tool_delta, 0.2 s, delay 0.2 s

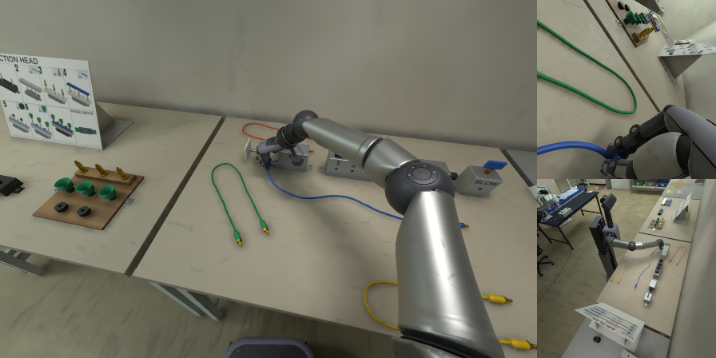R -6 486 488, -3 99 10, -98 -5 21, 5, tips 15 26 106, 21 41 105, 6 47 107, -8 36 47. Base. Head 0 49. Camera 1384, 0 75 66, 100 0 0

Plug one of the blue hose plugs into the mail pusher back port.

R482496502500500500495t502532486i495486494m498482490r500500499 B500500500 E500500
